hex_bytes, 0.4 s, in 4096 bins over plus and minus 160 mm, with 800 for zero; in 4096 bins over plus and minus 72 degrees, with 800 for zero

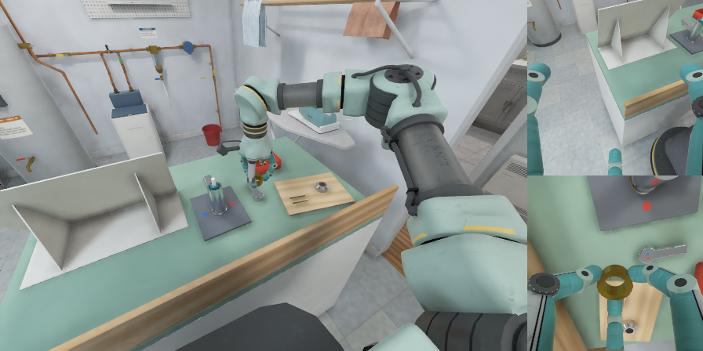R -21 394 478, 0 100 0, 22 0 97, 33, tips 0 -24 146, 21 12 146, -21 12 146. L -533 225 -125, -11 51 86, 85 -40 35, 142, tips 0 82 147, 71 -41 147, -71 -41 147. Base. Head -25 39. Camera 556, 0 63 78, 100 0 0

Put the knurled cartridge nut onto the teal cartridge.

C767E46D08047FC5B6DF48008008008008008008008008008027F2805800800800000800800800800800800800800800800800800800800
